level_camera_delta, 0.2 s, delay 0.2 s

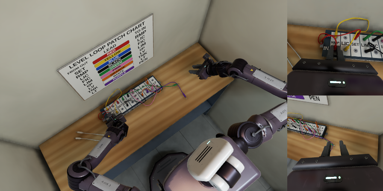R 229 1080 596, -58 71 41, 57 0 82, 29. L -267 1255 372, -42 69 59, 82 0 58, 10. Base. Camera 1319, -5 93 38, 100 5 0

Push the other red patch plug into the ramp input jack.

R500500500 L503516495499500499491 B500500500
